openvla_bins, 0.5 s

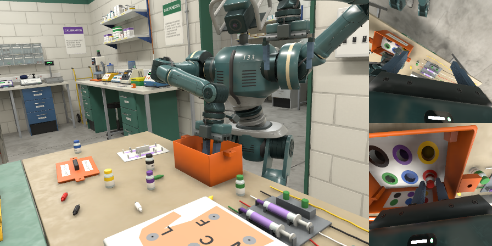R 80 118 860, -6 99 12, 69 13 -72, 26. L 303 -170 818, 7 97 24, 81 8 -58, 110. Base. Camera 383, -7 -97 -24

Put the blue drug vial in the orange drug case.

116 81 122 128 130 128 83 128 128 128 128 128 128 255 128 128 128
